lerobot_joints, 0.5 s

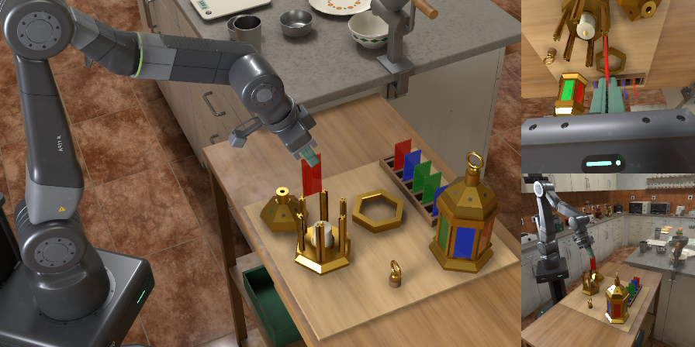R joints -41 19 94 1 43 -2, 479 277 1053, 31 28 -91, -67 75 0, 2. Torso joints 437. Base. Camera 811 -728 1976, -30 68 -67, 94 33 -8
{"j1.pos": -40.7, "j2.pos": 18.7, "j3.pos": 93.8, "j4.pos": 0.7, "j5.pos": 42.7, "j6.pos": -1.5, "grip.pos": 1, "t1.pos": 437.4, "forward.pos": 0.0, "left.pos": 0.0, "turn_left.pos": 0.0}

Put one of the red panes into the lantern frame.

{"j1.pos": -40.6, "j2.pos": 19.2, "j3.pos": 94.3, "j4.pos": 0.8, "j5.pos": 41.8, "j6.pos": -1.6, "grip.pos": 0, "t1.pos": 437.4, "forward.pos": 0.0, "left.pos": 0.1, "turn_left.pos": 0.0}
